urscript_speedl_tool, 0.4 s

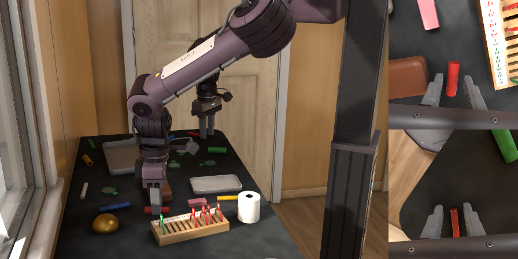R 38 523 1386, 0 100 0, -61 0 -80, 31. L -94 521 905, 0 100 -1, 0 -1 -100, 32. Base. Camera 1365, 0 34 94, 100 1 0

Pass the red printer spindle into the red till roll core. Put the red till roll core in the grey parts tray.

speedl(in_tool([0.000, 0.000, 0.019, 0.00, 0.00, 0.00]), a=5) # right
rq_move(182) # right
speedl(in_tool([0.000, -0.001, 0.019, 0.00, 0.00, 0.00]), a=5) # left
rq_move(181) # left
set_base([0.000, 0.000, 0.000])
